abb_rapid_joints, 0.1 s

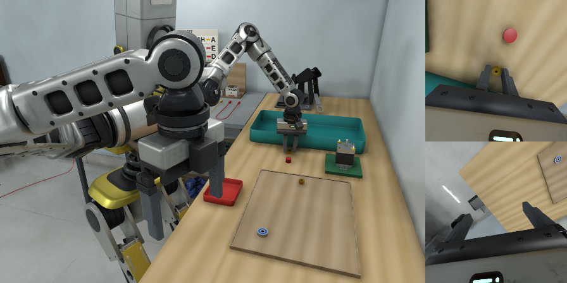R joints 125 44 -101 82 -67 107 -141, 462 -257 1099, 0 0 -100, 0 100 0, 110. L joints 12 123 -56 114 112 -42 115, 228 520 821, 0 0 -100, -86 -52 0, 25. Torso joints 337. Base. Camera 732 -503 1369, -60 68 -42, 75 66 -3
T_ROB_R: MoveAbsJ [124.6,44.3,-100.6,82.5,-67.1,106.8,-140.7], vmax, fine, tool0;
T_ROB_R: g_MoveTo 110.0;
T_ROB_L: MoveAbsJ [11.6,123.1,-56.4,114.3,111.9,-41.9,115.3], vmax, fine, tool0;
T_ROB_L: g_MoveTo 24.8;
Set_torso [337.1];
Set_base [0.0,0.0,0.0];

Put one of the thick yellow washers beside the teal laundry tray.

T_ROB_L: MoveAbsJ [14.2,125.7,-54.0,114.0,115.4,-46.9,111.8], vmax, fine, tool0;
